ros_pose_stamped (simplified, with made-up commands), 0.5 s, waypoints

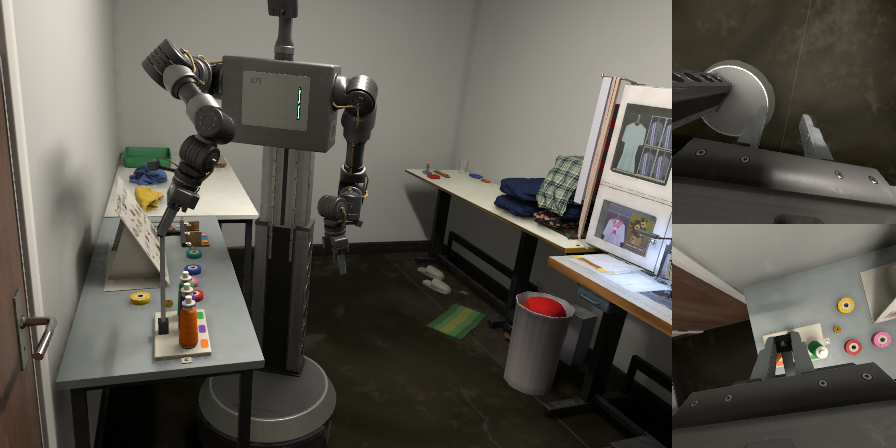R 608 -145 305, 19 -38 -91, -90 -44 -1, 21. L 197 262 95, -9 19 -98, 91 41 0, 46. Base. Camera 1741 418 750, -94 -11 -31, -15 99 9
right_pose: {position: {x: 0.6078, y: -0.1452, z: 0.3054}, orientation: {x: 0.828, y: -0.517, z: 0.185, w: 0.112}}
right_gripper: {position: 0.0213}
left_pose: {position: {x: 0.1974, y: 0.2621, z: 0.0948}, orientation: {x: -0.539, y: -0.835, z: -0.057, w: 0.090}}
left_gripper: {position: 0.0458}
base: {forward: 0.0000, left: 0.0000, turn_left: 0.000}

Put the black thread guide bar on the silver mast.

right_pose: {position: {x: 0.6082, y: -0.1451, z: 0.3004}, orientation: {x: 0.824, y: -0.524, z: 0.185, w: 0.114}}
right_gripper: {position: 0.0122}
left_pose: {position: {x: 0.1975, y: 0.2623, z: 0.0947}, orientation: {x: -0.539, y: -0.835, z: -0.058, w: 0.090}}
base: {forward: 0.0000, left: 0.0000, turn_left: 0.001}
